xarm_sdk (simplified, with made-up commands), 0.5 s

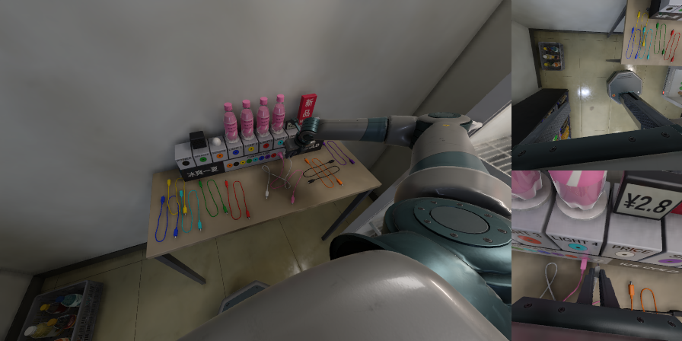R 610 -472 59, 40 -6 -91, -15 -99 0, 12. L 406 476 505, -12 -4 -99, 3 -100 3, 128. Base. Head -27 50. Camera 123 -35 685, 58 -29 -76, -45 -89 0
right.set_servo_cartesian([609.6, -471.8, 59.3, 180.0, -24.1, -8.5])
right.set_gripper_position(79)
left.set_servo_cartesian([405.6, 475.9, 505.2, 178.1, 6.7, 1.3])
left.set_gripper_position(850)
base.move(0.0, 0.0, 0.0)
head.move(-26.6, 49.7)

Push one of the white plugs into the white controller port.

right.set_servo_cartesian([624.3, -473.4, 59.3, 180.0, -24.1, -9.0])
right.set_gripper_position(0)
left.set_servo_cartesian([405.3, 475.9, 505.3, 178.1, 6.8, 1.3])
base.move(0.1, 0.0, 0.0)
